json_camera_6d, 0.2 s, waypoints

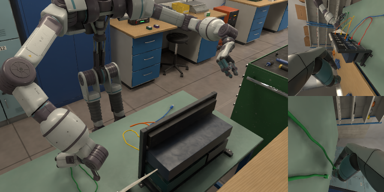R -376 295 1136, -31 4 95, -95 9 -31, 0, tips 21 43 153, 24 72 155, 9 55 79. L 476 -121 1246, 44 89 -13, 77 -30 57, 13, tips 21 -35 153, 23 -81 155, 8 -54 93. Base. Camera 1710, 4 -82 -57
{"right": {"position": [-0.376, 0.295, 1.136], "rotation": [0.099, 0.995, -0.012, -0.946, 0.090, -0.312], "gripper": 0.000, "thumb": [0.021, 0.043, 0.153], "index": [0.024, 0.072, 0.155], "middle": [0.009, 0.055, 0.079]}, "left": {"position": [0.476, -0.121, 1.246], "rotation": [-0.467, 0.344, 0.815, 0.769, -0.297, 0.566], "gripper": 0.013, "thumb": [0.021, -0.035, 0.153], "index": [0.023, -0.081, 0.155], "middle": [0.008, -0.054, 0.093]}, "base": [0.000, 0.000, 0.000]}

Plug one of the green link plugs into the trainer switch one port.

{"right": {"position": [-0.346, 0.286, 1.125], "rotation": [-0.064, 0.998, -0.027, -0.994, -0.066, -0.087], "gripper": 0.000, "thumb": [0.023, 0.058, 0.148], "index": [0.027, 0.056, 0.149], "middle": [0.009, 0.055, 0.079]}, "left": {"position": [0.476, -0.120, 1.245], "rotation": [-0.467, 0.343, 0.815, 0.769, -0.297, 0.566], "gripper": 0.013, "thumb": [0.022, -0.034, 0.153], "index": [0.024, -0.082, 0.155], "middle": [0.008, -0.055, 0.093]}, "base": [0.000, 0.000, 0.000]}
